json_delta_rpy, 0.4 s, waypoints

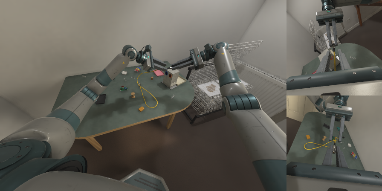R 769 14 262, -14 87 -47, 86 35 38, 14. L 747 68 263, 50 -73 -47, -86 -34 -38, 30. Base. Camera 135 25 594, 67 21 -71, 30 -95 0

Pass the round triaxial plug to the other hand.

{"right": {"position": {"x": -0.4, "y": 0.2, "z": 0.3}, "grip": 0.00}, "left": {"position": {"x": 7.4, "y": -9.5, "z": -8.4}, "rotation": {"roll": -0.1, "pitch": 0.0, "yaw": 0.5}}, "base": {"forward": -0.1, "left": 0.2, "turn_left": 0.0}}
